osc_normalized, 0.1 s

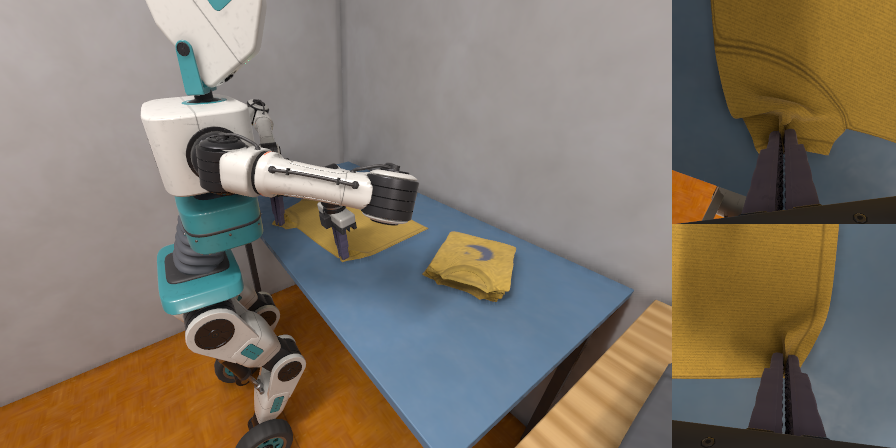R 343 -165 15, 15 1 -99, 4 -100 0, 4. L 247 139 15, 0 0 -100, 56 -83 0, 4. Base. Camera -28 -824 555, 41 77 -50, 87 -48 -4

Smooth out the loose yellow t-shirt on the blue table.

[0.001, 0.000, 0.006, -0.006, 0.019, 0.014, 0.97, 0.006, -0.003, 0.019, 0.003, 0.006, -0.018, 0.98, 0.000, 0.000, 0.000]
